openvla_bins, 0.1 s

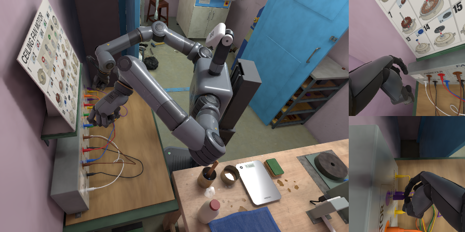R -470 -149 1124, -55 83 12, 0 -14 99, 0, tips 16 36 108, 24 51 109, 6 44 66, -13 42 59. L -246 26 694, -19 75 63, 63 -39 67, 18, tips 18 -22 107, 26 -70 109, 6 -44 75, -13 -40 67. Base. Camera 951, 16 -66 -74

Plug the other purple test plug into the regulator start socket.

128 127 127 128 128 128 0 128 128 128 128 128 128 128 128 128 128 128 128 128 128 128 128 128 128 49 128 128 128 128 128 128 128 128 128 128 128 128 128 128 128
